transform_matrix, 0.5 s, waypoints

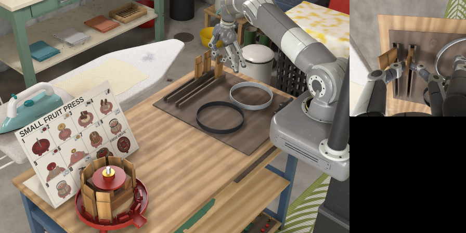R 756 -343 134, 15 1 -99, -99 -5 -15, 3, tips 0 -15 175, 30 116 164, 0 12 177, -30 116 164. Base. Camera -435 1197 1266, 55 -57 -61, -72 -69 0
matrix: 0.054 -0.987 0.150 0.756 -0.999 -0.053 0.008 -0.343 0.000 -0.150 -0.989 0.134; gripper: 0.003; thumb: 0.000 -0.015 0.175; index: 0.030 0.116 0.164; middle: 0.000 0.012 0.177; ring: -0.030 0.116 0.164
base: 0.000 0.000 0.000

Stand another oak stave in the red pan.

matrix: 0.058 -0.987 0.151 0.755 -0.998 -0.057 0.008 -0.341 0.000 -0.151 -0.988 0.169; gripper: 0.000; thumb: 0.000 -0.003 0.170; index: 0.030 0.101 0.174; middle: 0.000 -0.007 0.168; ring: -0.030 0.101 0.174
